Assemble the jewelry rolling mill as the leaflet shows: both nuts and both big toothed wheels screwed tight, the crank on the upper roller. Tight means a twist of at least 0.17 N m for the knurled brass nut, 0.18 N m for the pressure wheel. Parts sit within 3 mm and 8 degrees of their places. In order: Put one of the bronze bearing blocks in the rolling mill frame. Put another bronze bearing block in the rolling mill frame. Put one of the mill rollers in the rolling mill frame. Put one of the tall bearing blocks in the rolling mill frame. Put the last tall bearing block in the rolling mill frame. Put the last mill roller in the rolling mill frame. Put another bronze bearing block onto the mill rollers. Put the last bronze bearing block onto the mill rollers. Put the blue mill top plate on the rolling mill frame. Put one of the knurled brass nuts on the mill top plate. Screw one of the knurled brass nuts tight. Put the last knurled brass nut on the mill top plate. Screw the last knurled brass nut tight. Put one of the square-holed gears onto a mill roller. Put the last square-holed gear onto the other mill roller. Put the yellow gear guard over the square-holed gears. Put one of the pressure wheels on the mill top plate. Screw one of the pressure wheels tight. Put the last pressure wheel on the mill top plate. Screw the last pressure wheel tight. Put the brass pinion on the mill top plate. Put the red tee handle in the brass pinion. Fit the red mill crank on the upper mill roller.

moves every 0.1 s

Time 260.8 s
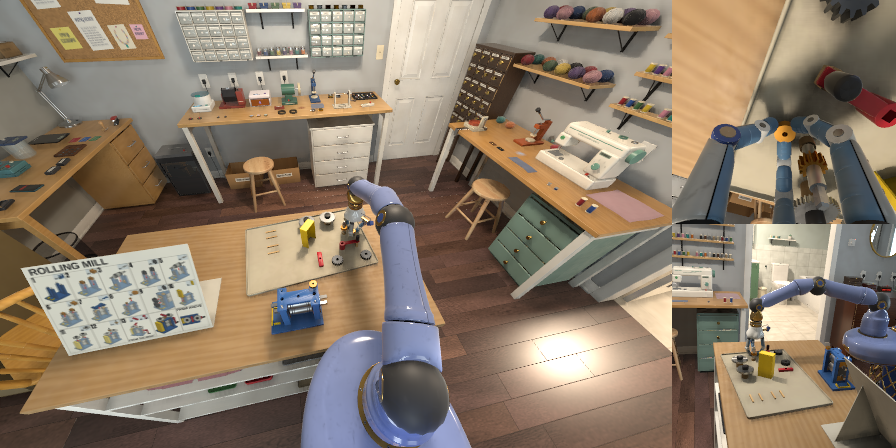C546 R522688422501600500402501479018t500484646i515509646m484509646e539600347

R500471499
R501473500e504487496
R501483500
R500494500500500500500
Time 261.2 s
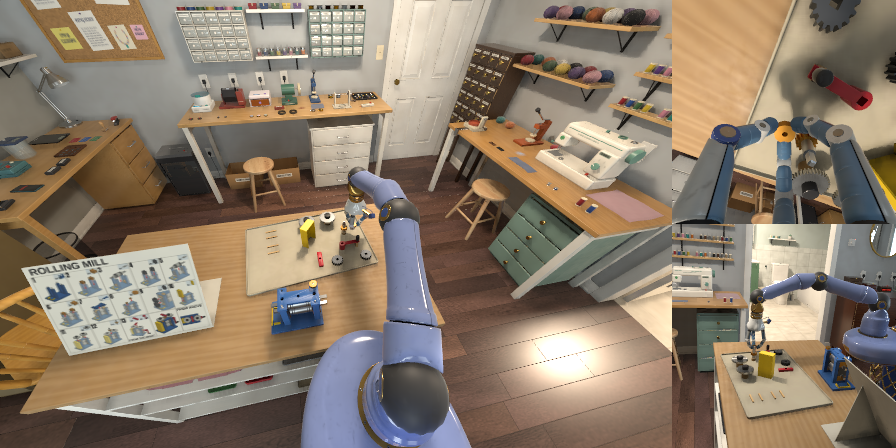C545 R522679422501600500402501479018t500484646i515509646m484509646e540595346

R499499500
hold
R500498499
R498488496500498500500
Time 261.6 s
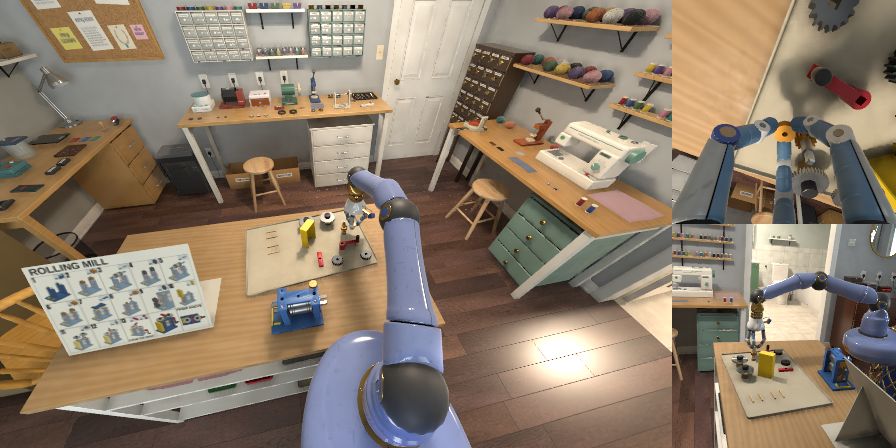C545 R521678422501600500402501478018t500484646i515509646m484509646e540594345

R494476489501495499500
R485468475500486499500
R478465463499477500500
R475470456499470500500
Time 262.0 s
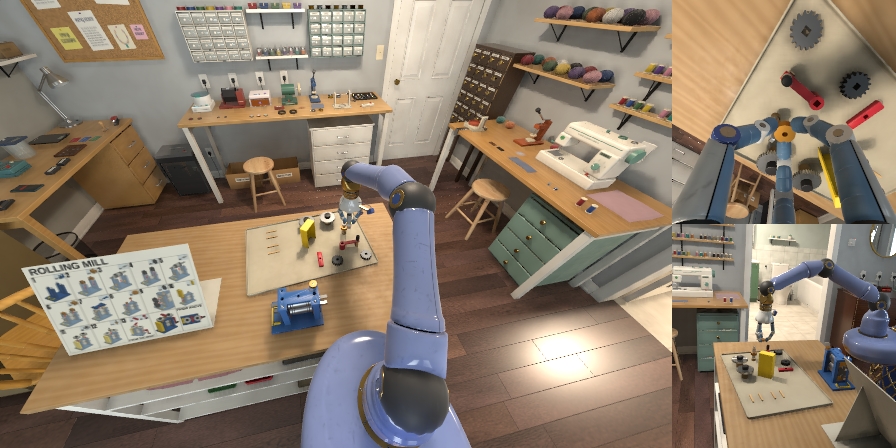C545 R514665410502600502411502454018t500484646i515509646m484509646e542578339

R473476453499465500500
R473482455499464500500
R474486457499464499500
R475488458498463499500e505482485
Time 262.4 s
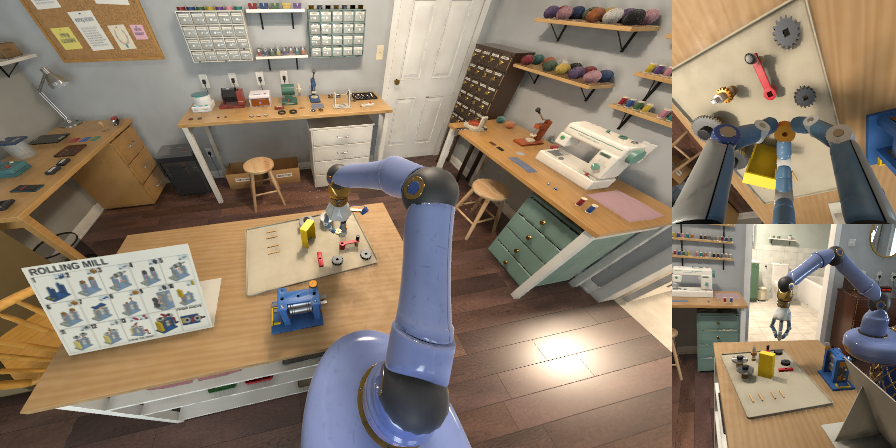C545 R503658391502600502446503416018t500484646i515509646m484509646e544563329

R476490459498463500500
R477492461498464500500
R477493461498464500500
R476493461499463500500
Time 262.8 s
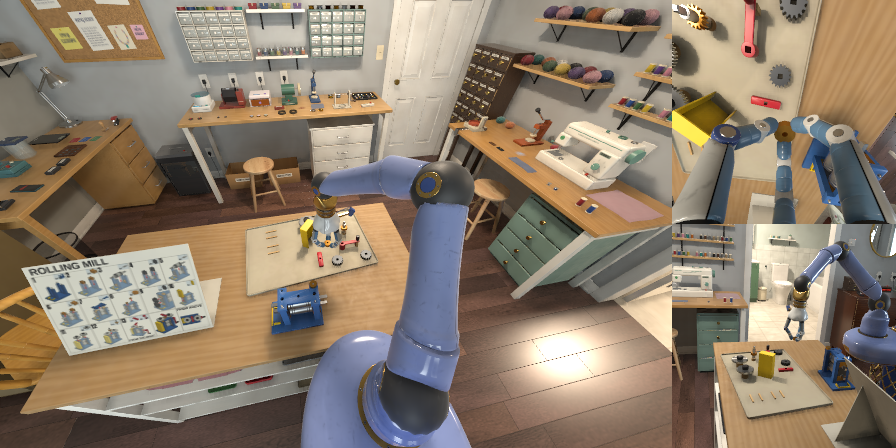C545 R495655376502600502491502400018t500484646i515509646m484509646e546556323

R477494461499463500500
R476495461499464500500
R476496460498464500500
R475497459498464500500
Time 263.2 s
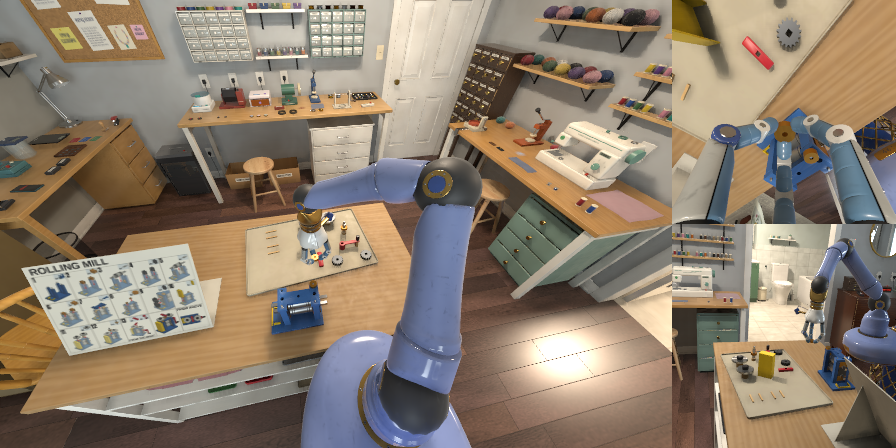C545 R483652357502600501550500414018t500484646i515509646m484509646e545553319

R474497457499464500500
R472498454499465500500
R471500451499465500500
R470503449499468500500e485504506
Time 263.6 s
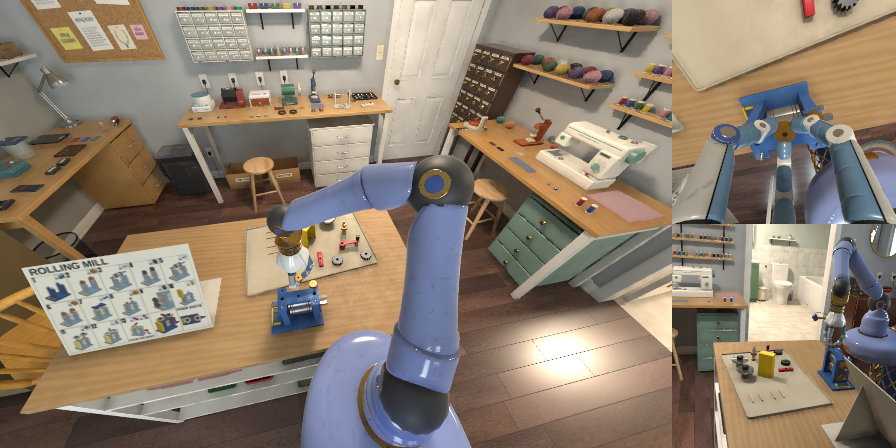C545 R473652339502600502584500446018t500484646i515509646m484509646e541551318

R470506449499473500500
R476510459499482500500
R484511473499492500500
R492507486
